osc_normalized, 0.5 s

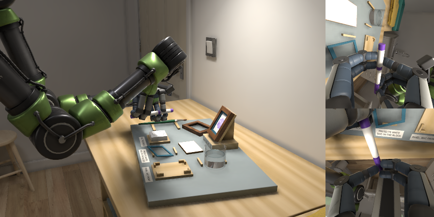R 460 86 1003, -36 14 -92, 11 -98 -19, 1, tips 0 -10 130, 12 10 131, -12 5 128. L 552 98 995, 21 -89 -41, 11 -40 91, 6, tips 0 12 129, 12 -11 130, -12 -11 130. Base. Camera 384 -812 1310, 17 94 -30, 98 -18 -2

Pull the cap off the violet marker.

[0.000, 0.000, 0.000, 0.000, 0.000, 0.000, 0.66, 0.000, -0.070, 0.002, 0.000, 0.063, 0.001, 0.000, 0.079, 0.015, 0.000, 0.000, 0.000, 0.000, 0.000, 0.000, 1.00, 0.000, 0.000, 0.000, 0.000, 0.000, 0.000, 0.000, 0.000, 0.000, 0.000, 0.000, 0.000]
